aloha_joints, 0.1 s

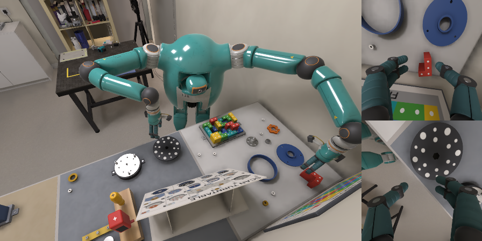R joints 92 70 -76 125 -85 82 -97, 373 -184 111, 1 1 -100, 99 -15 0, 56, tips 0 -37 146, 12 36 147, -12 36 147. L joints 100 74 -105 57 -64 77 122, 541 509 115, 0 0 -100, -56 83 0, 57, tips 0 37 146, 12 -36 146, -12 -36 147. Torso joints 475. Base. Camera 872 -31 787, -64 -4 -76, -4 100 -2
[1.737, 1.294, -1.838, 0.989, -1.118, 1.344, 2.131, 0.45, 0.000, 0.037, 0.146, 0.012, -0.036, 0.146, -0.012, -0.036, 0.147, 1.601, 1.226, -1.329, 2.180, -1.488, 1.431, -1.695, 0.45, 0.000, -0.037, 0.146, 0.012, 0.036, 0.147, -0.012, 0.036, 0.147, 0.475, 0.000, 0.000, 0.000]

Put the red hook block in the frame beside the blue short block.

[1.685, 1.251, -1.834, 0.856, -1.090, 1.344, 2.147, 0.45, 0.000, 0.038, 0.146, 0.012, -0.037, 0.146, -0.012, -0.036, 0.147, 1.601, 1.227, -1.329, 2.180, -1.488, 1.431, -1.695, 0.45, 0.000, -0.037, 0.146, 0.012, 0.037, 0.147, -0.012, 0.037, 0.147, 0.475, 0.000, 0.000, 0.000]
